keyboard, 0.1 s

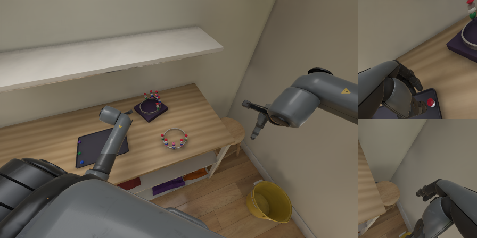R 305 427 309, 0 100 0, 61 0 79, 96, tips 17 -13 122, 29 106 123, 6 107 125, -18 107 121. L -356 657 485, -1 100 0, 61 0 -79, 22, tips 17 -28 124, 25 -66 124, 6 -66 124, -13 -40 67. Camera 1500, 0 78 63, 100 0 0

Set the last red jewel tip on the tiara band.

L> d1 f3 x1
